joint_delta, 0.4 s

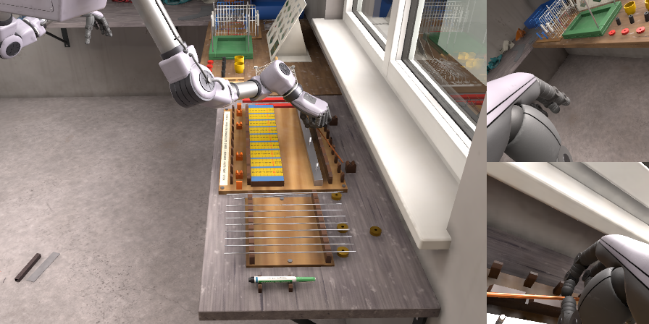R joints -4 28 78 -17 -63 91, 407 -591 55, 12 -10 -99, 20 -97 13, 0, tips 15 39 108, 21 51 109, 5 44 64, -12 42 57, -28 40 52. L joints 1 27 112 23 -75 10, 487 386 190, 0 0 -100, -100 0 0, 96, tips 15 12 123, 26 -105 124, 5 -106 125, -16 -106 122, -40 -102 103. Torso joints 571. Base. Camera -819 -1019 743, 73 42 -53, 49 -87 -1

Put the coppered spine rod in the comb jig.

R431485620470444550500t501503499i500497498m500500501r500500500l500500500 Lt500500500i500500500m500500500 B500500500
